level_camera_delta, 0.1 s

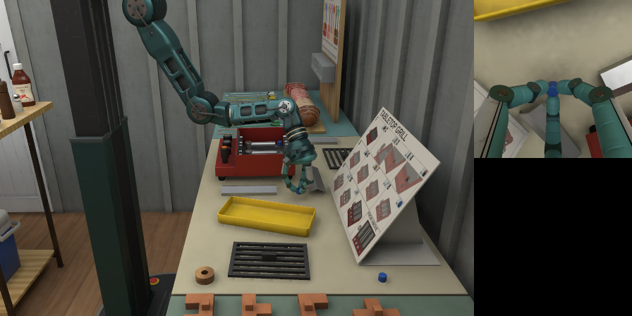R 173 589 1144, 0 100 -1, -48 1 88, 13, tips 0 -16 152, 12 7 152, -12 7 152. Base. Camera 627, -1 39 92, 100 3 0

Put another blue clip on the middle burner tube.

R502460509499500500488t500508496i490495495m510495495 B500500500
